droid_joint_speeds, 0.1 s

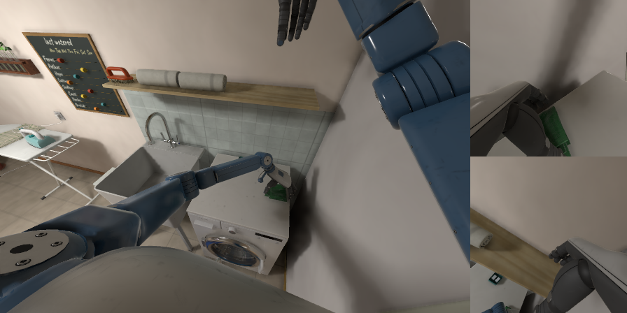R joints 103 -5 -44 58 40 -111 43, 829 102 816, 0 0 -100, 100 0 0, 136, tips 21 -16 175, 30 148 177, 6 149 178, -18 150 173, -40 147 146. L joints 50 17 -63 65 79 -58 -53, 771 -23 45, 0 0 -100, -11 99 0, 131, tips 22 10 176, 30 -142 178, 6 -143 178, -18 -144 173, -39 -138 151. Torso joints 598. Camera 141 30 868, 70 26 -67, 34 -94 0

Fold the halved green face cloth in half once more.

[0.00, 0.00, 0.00, 0.00, 0.00, 0.00, 0.00, 0.00, 0.000, 0.000, 0.000, 0.000, 0.000, 0.000, 0.000, 0.000, 0.000, 0.000, 0.000, 0.000, 0.000, 0.000, 0.000, -0.02, -0.03, 0.01, -0.08, 0.01, 0.02, -0.07, 0.05, 0.000, 0.020, -0.006, 0.000, 0.000, 0.000, 0.000, 0.000, 0.000, 0.000, 0.000, 0.000, 0.000, 0.000, 0.000, 0.000]
